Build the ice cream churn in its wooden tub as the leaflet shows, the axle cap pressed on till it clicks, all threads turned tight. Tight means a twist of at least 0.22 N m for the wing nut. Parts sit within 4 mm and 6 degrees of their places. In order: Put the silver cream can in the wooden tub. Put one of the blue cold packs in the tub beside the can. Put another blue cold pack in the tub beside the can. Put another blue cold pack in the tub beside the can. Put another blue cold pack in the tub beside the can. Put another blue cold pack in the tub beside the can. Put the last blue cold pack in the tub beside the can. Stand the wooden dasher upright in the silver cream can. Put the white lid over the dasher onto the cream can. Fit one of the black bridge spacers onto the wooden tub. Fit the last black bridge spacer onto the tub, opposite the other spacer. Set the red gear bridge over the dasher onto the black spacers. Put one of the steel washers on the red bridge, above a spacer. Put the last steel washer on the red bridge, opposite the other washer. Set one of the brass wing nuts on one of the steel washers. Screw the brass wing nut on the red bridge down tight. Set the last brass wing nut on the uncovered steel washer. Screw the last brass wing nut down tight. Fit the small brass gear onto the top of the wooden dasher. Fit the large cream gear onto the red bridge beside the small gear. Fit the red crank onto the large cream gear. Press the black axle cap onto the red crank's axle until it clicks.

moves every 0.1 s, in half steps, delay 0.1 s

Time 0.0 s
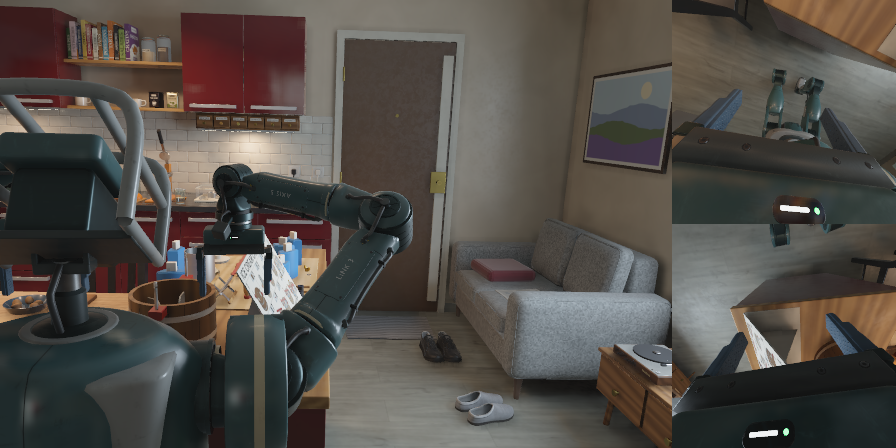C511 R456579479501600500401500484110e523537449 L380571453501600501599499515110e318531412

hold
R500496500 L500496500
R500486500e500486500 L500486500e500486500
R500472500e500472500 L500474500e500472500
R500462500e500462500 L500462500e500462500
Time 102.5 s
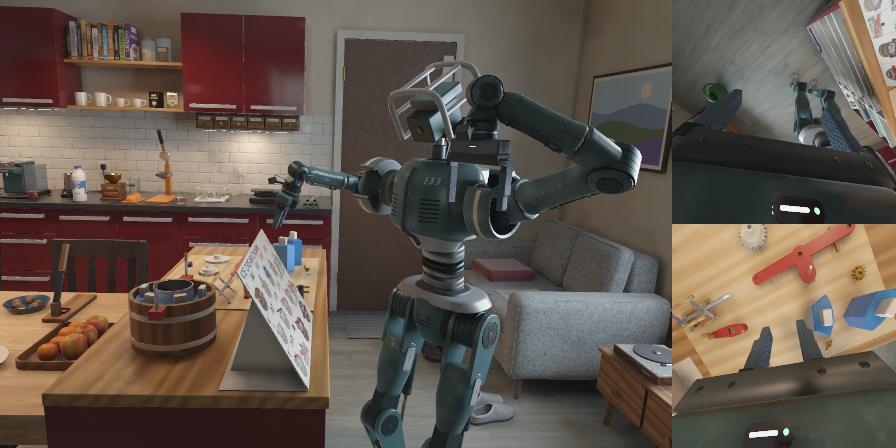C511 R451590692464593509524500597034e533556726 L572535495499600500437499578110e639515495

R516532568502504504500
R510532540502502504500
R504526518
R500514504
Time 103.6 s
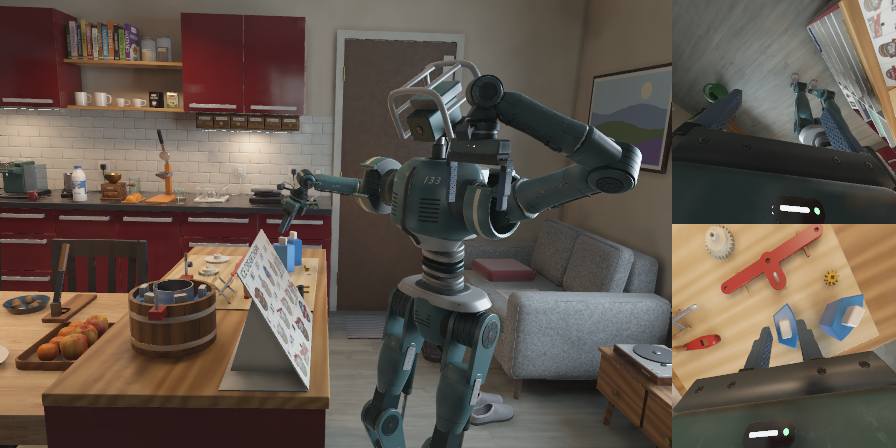C511 R455598708461592511527500596034e547559724 L572535495499600500437499578110e639515495

R500534500e501512497
R500540500e503516496
R499538498e501510497
R500532500e504508498
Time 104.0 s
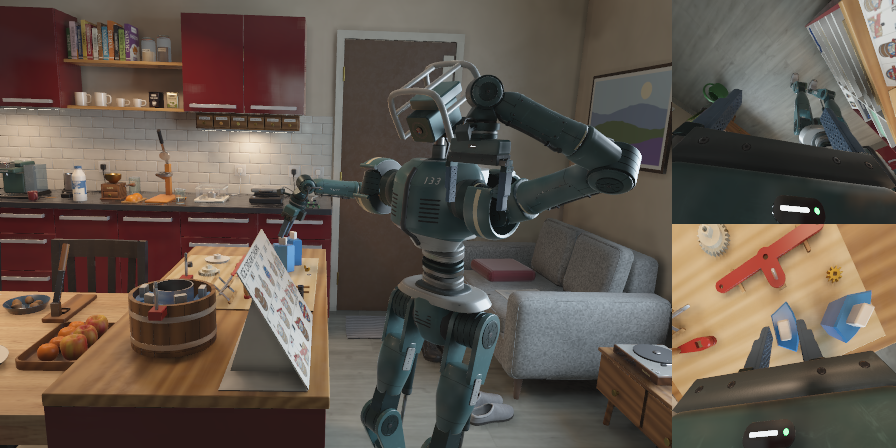C511 R455603707461592511528500596034e547561724 L572535495499600500437499578110e639515495

R500522500
R500510500
R500504500
hold
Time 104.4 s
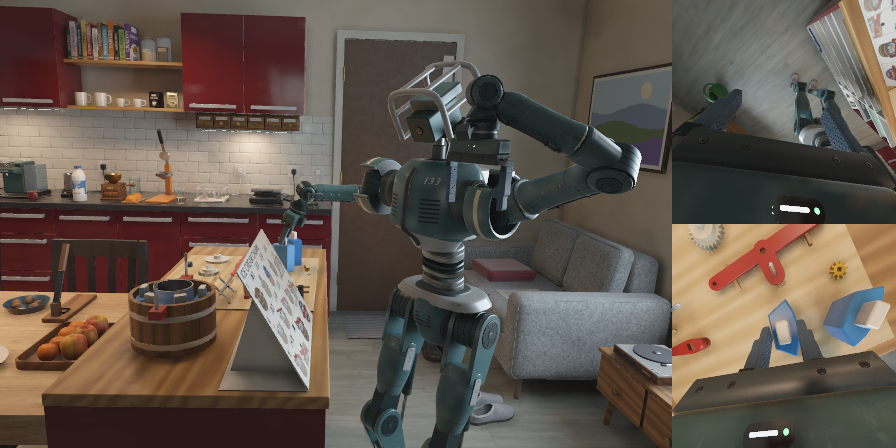C511 R455608707461592511528500596034e547562724 L572535495499600500437499578110e639515495

hold
R500500500500500500466
hold
hold
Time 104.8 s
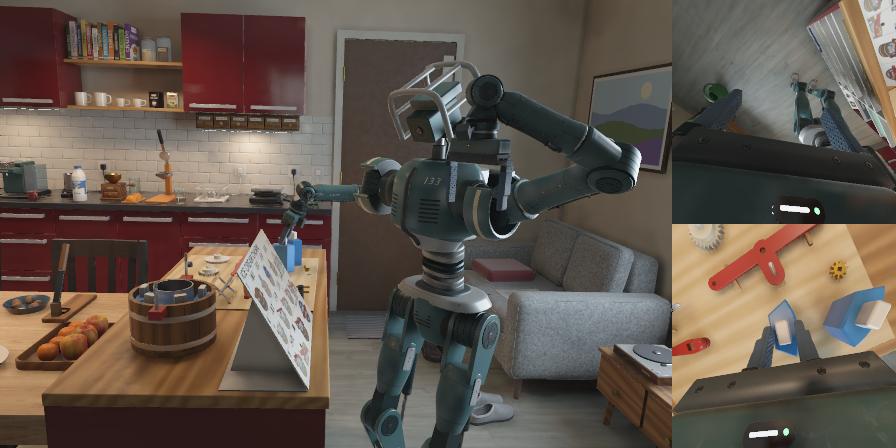C511 R455609707461592511528500596025e547562724 L572535495499600500437499578110e639515495

hold
hold
hold
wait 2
R498474496
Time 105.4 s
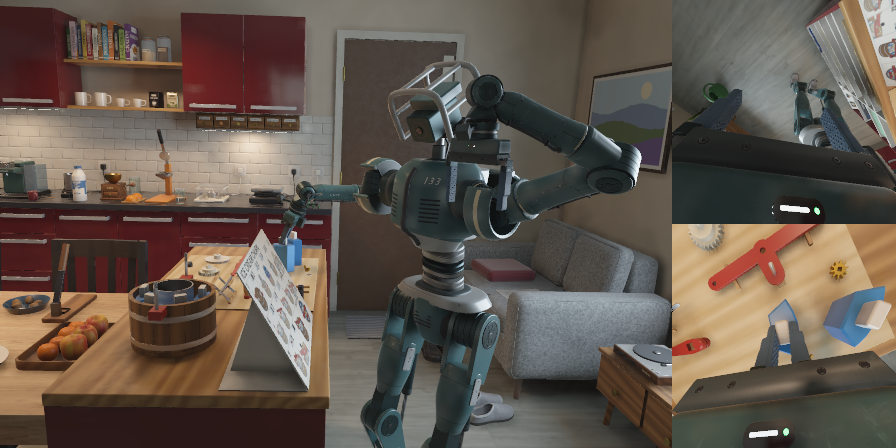C511 R455609707461592511528500596015e547562724 L572535495499600500437499578110e639515495

R495450489500498500500
R482436462500494500500
R471432434499490498500e435484508
R462438414499486498500e416488504
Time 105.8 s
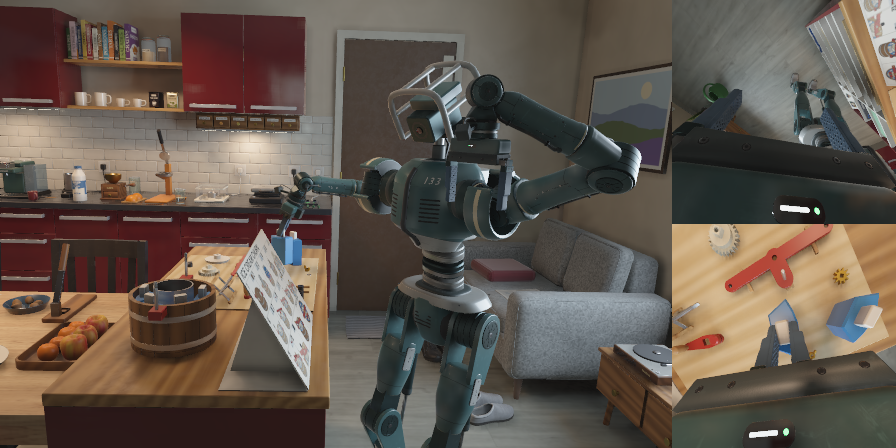C511 R452598702462592510525500597015e543559725 L572535495499600500437499578110e639515495

R457450408500484500500e403486497
R457458403500482500500e402476493
R456462401499482498500e398476486
R456464401499484498500e396480476
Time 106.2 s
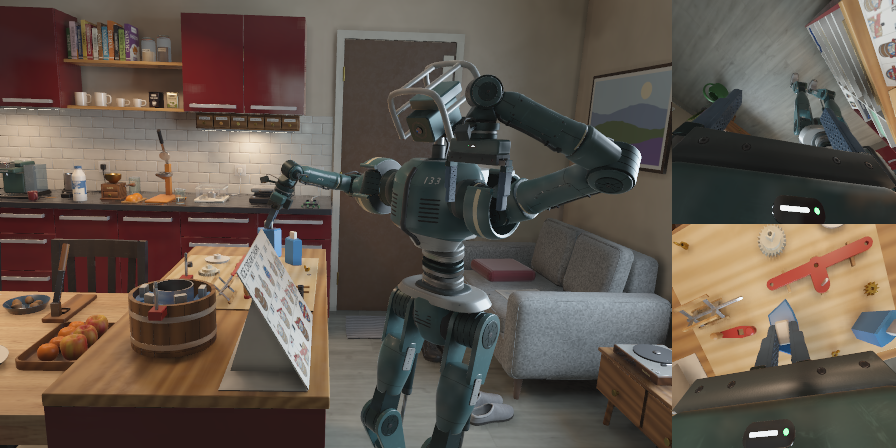C511 R443588682462592505513500599015e523555725 L572535495499600500437499578110e639515495

R454462402500484500500
R457464403500482500500
R458464401500482500500
R456464401500484500500
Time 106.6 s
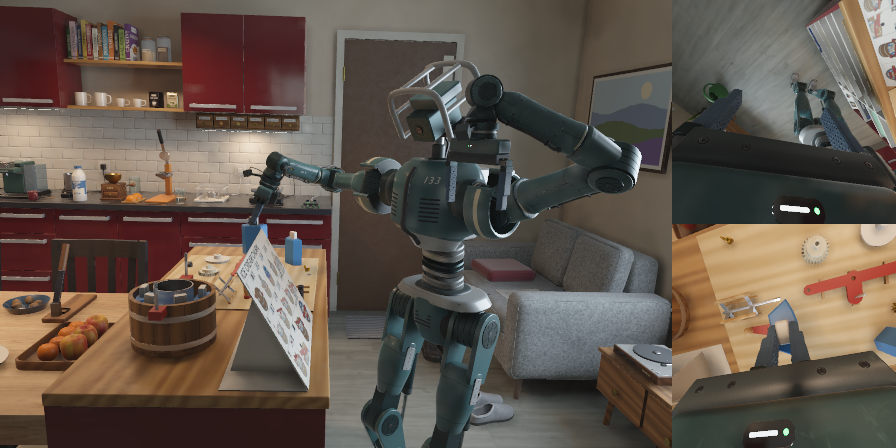C511 R433580661463593500500499600015e501550718 L572535495499600500437499578110e639515495

R457464403500484500500
R457462403498484501500
R457462403498482501500
R456464401498482501500
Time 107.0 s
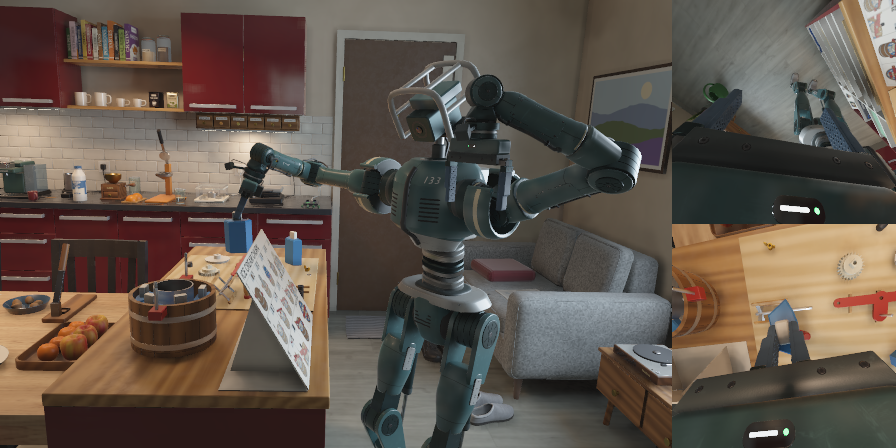C511 R423572639464593496488500599015e482543705 L572535495499600500437499578110e639515495

R456464401498484501500
R457462403499484503500e448470416
R457462403499482503500e456468415
R455462404499482503500e463466411
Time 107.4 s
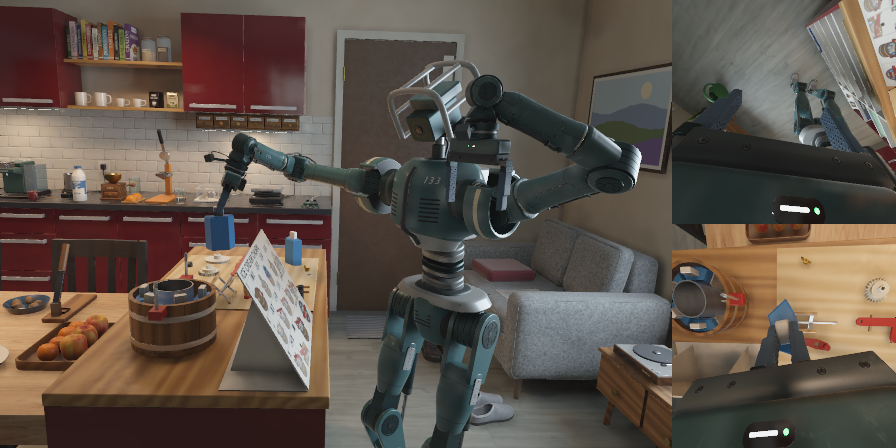C511 R413565618464593490475500597015e469537688 L572535495499600500437499578110e639515495

R455462404499484503500
R455460404500484504500
R457462403500484504500
R454470402499484503500
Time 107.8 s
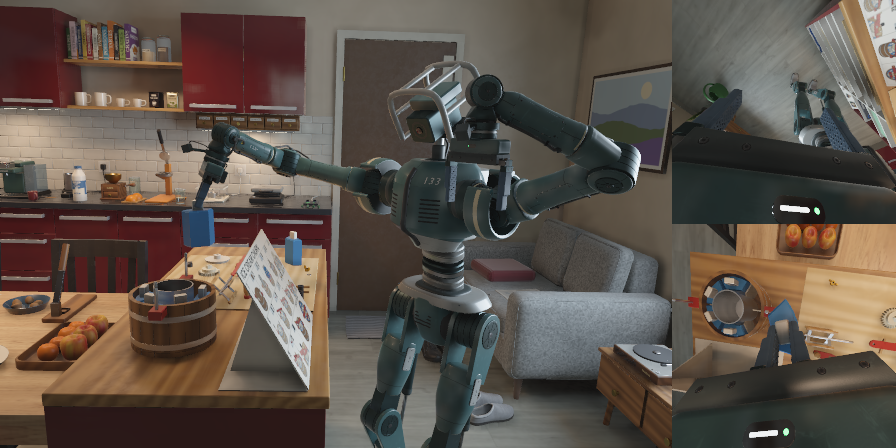C511 R403557596465593486462500593015e462530667 L572535495499600500437499578110e639515495

R454482402499482503500
R455504404498482505500
R459528413498486505500
R469552439500490504500
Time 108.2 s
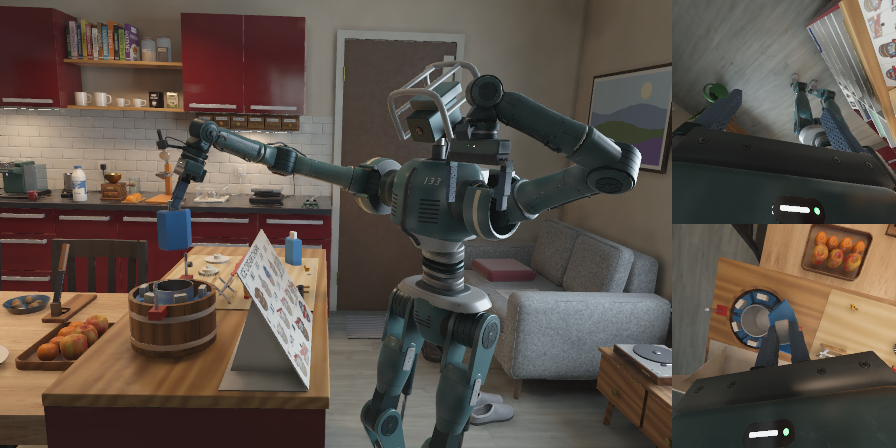C511 R394556575466592480451501587015e461527642 L572535495499600500437499578110e639515495

R482562466499494503500
R490552489
R497534499
R501514502
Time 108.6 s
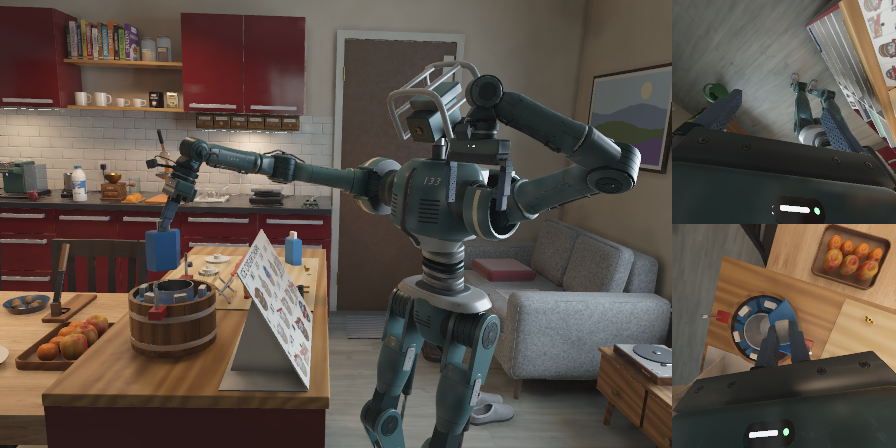C511 R390568568466592478448501585015e461533632 L572535495499600500437499578110e639515495

R500502500
hold
hold
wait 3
R503518501501498502500
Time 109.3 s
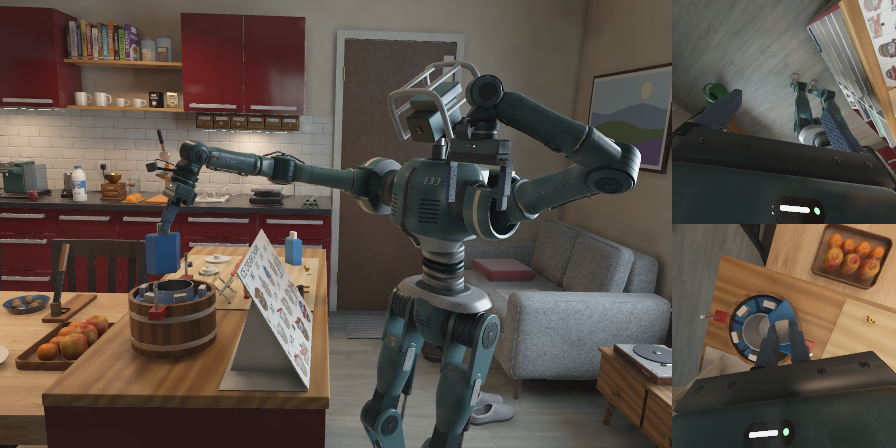C511 R390569568466592478448501585015e461533632 L572535495499600500437499578110e639515495

R503540501
R502554499
R502554499
R504548500502500499500
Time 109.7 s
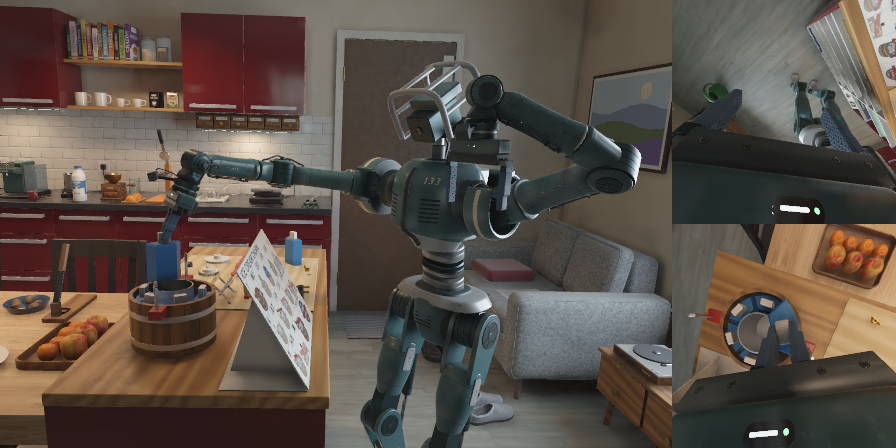C511 R391576568465591478447500585015e460537634 L572535495499600500437499578110e639515495

R503536501
R502522499
R500516500
R500518500
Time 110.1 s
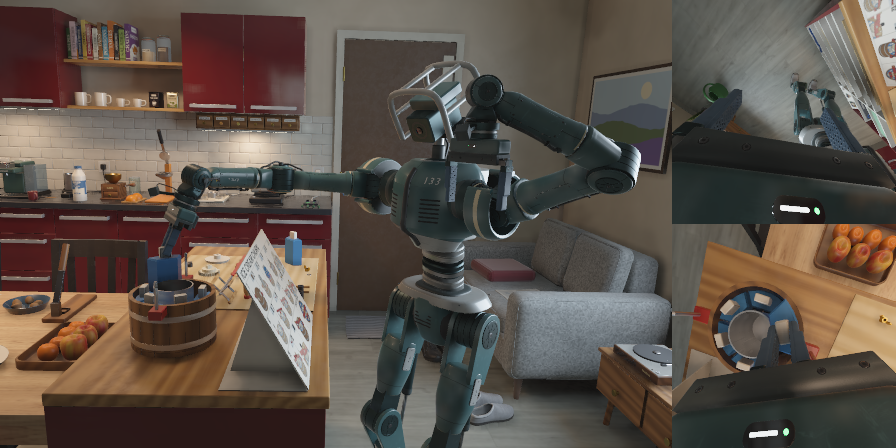C511 R391585568466592479447499585015e459541635 L572535495499600500437499578110e639515495

R500524500
R500536500
R501548502
R501552502
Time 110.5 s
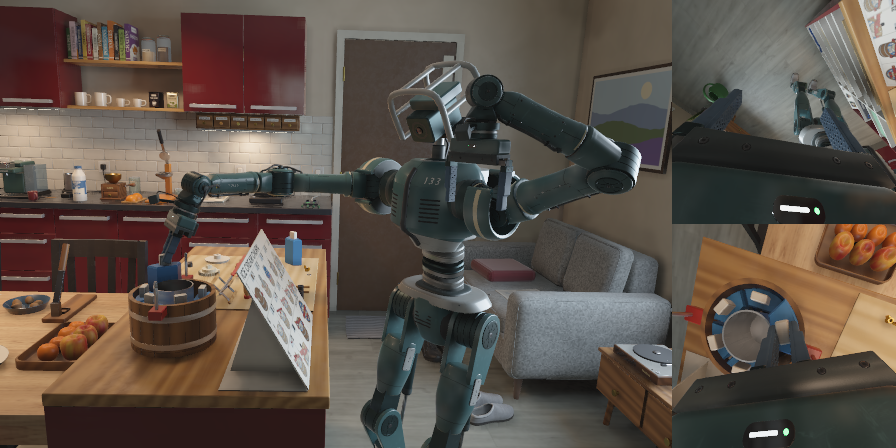C511 R391593567466592479447499585015e459545635 L572535495499600500437499578110e639515495

R500550500
R502544499
R502536499
R500522500
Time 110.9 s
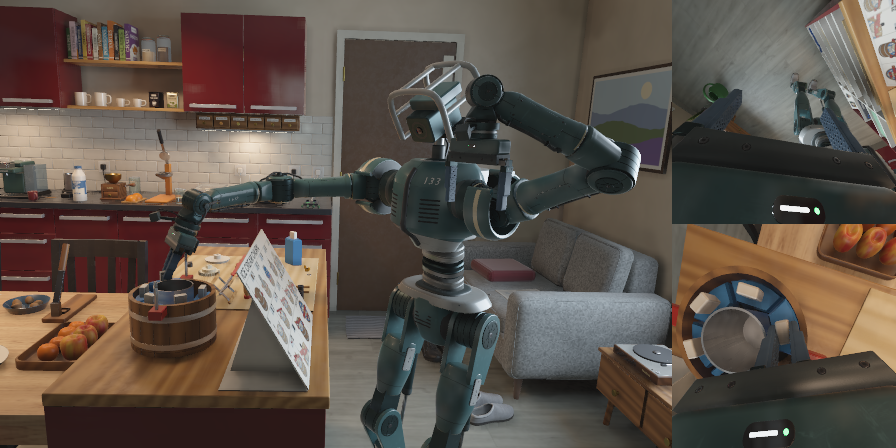C511 R391603568466592479447499585015e459550635 L572535495499600500437499578110e639515495

R501514502
hold
hold
hold
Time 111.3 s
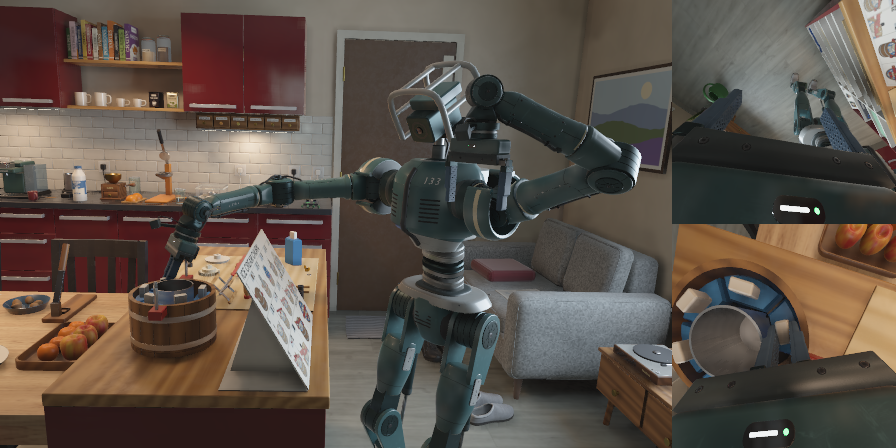C511 R391606568466592479447499585015e459551635 L572535495499600500437499578110e639515495

R500500500500500500510
R500500500500500500506
hold
hold
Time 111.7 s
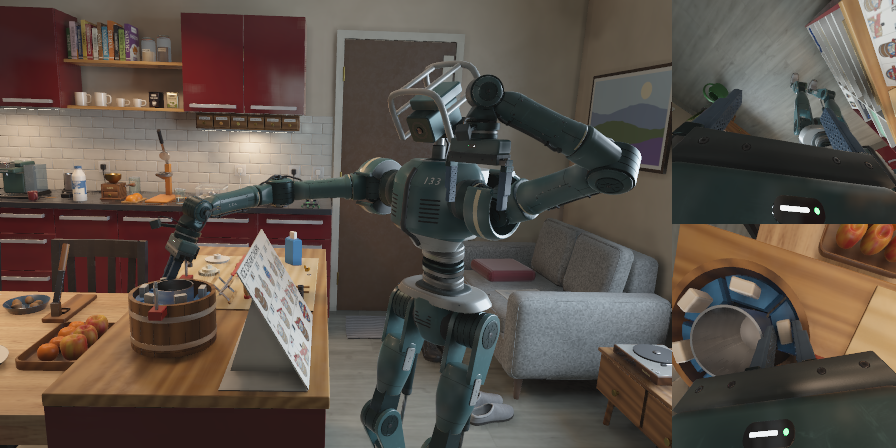C511 R391606567466592479447499585021e459551635 L572535495499600500437499578110e639515495

R500502500
hold
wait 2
R500474500
R501446502
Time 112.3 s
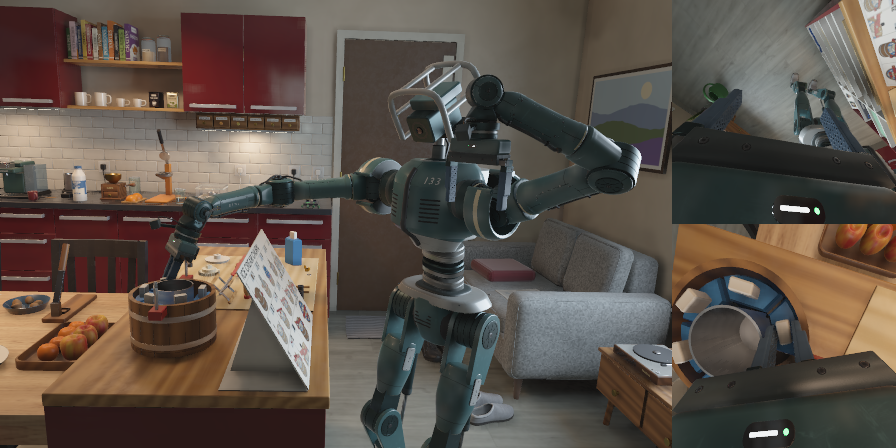C511 R391606568466592479447499585021e459551635 L572535495499600500437499578110e639515495

R505420511
R512408525
R522414552501498497500
R531434576503498496526e498462589
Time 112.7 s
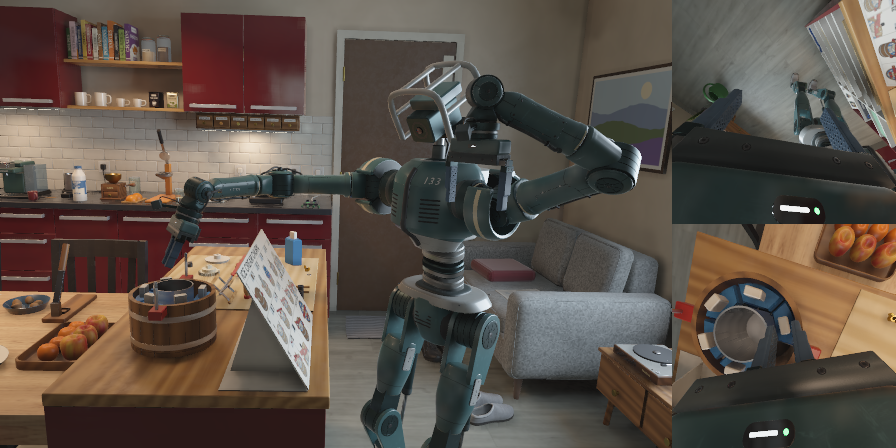C511 R393588571465591479447499585021e458542644 L572535495499600500437499578110e639515495

R537458593505498496500e504474604
R542476599504496494500
R543492601504496494500
R544502603505498496500
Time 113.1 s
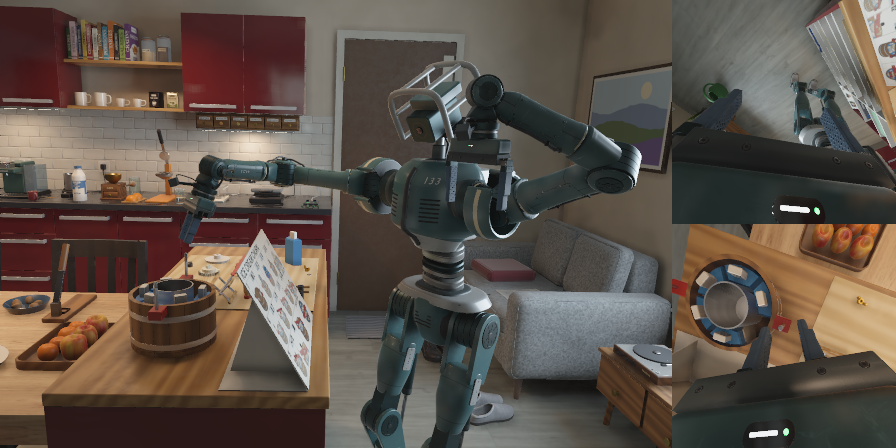C511 R400580589468593480445499584042e459538661 L572535495499600500437499578110e639515495

R545506605505498496500
R543508606504496494500
R543510606504496494500
R544512603504496494500
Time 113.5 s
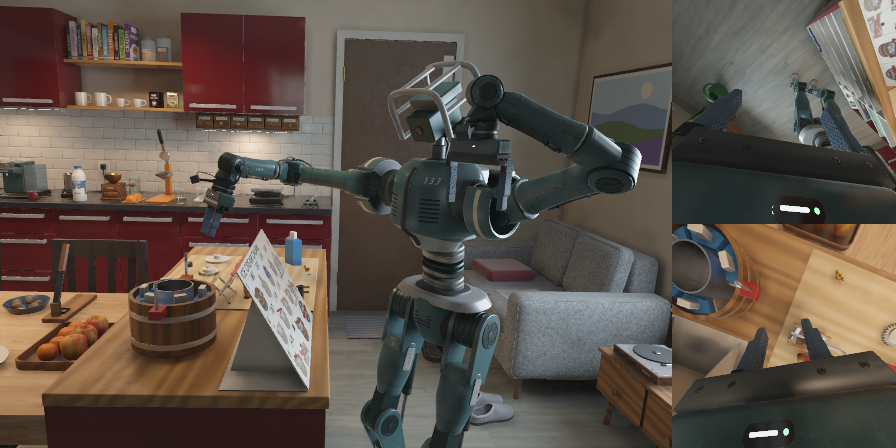C511 R410580611471594482443498582047e466540683 L572535495499600500437499578110e639515495

R544510603504496494500
R544510603504496494500
R543510606
R543510606505498496500
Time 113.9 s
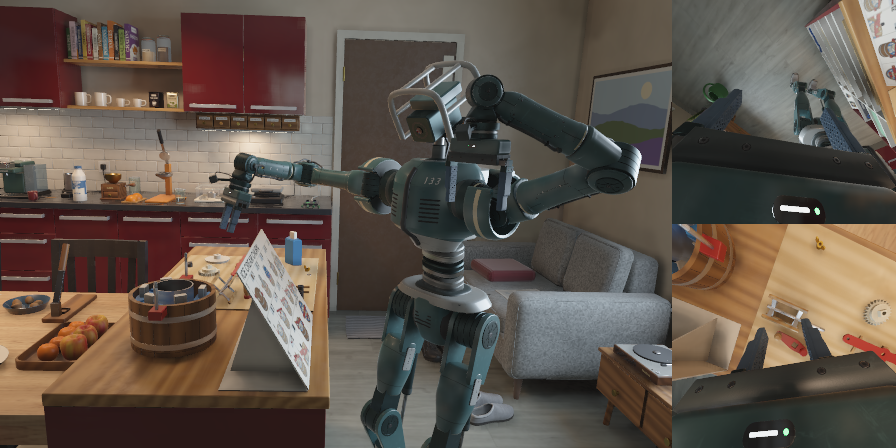C511 R421582637475595484441498580047e482544705 L572535495499600500437499578110e639515495

R544508603505496496500
R543508601504496494500e575514551
R542508604504496494500e577520546
R542508604e579520540
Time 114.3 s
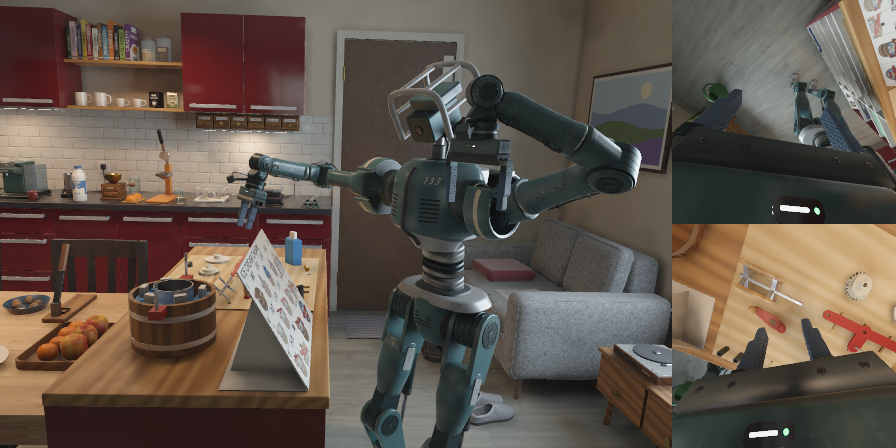C511 R429584656478596485439498579047e495546715 L572535495499600500437499578110e639515495

R542508604505498496500e575516533
R545508605505496496500
R544508603505496496500
R544508603504498494500
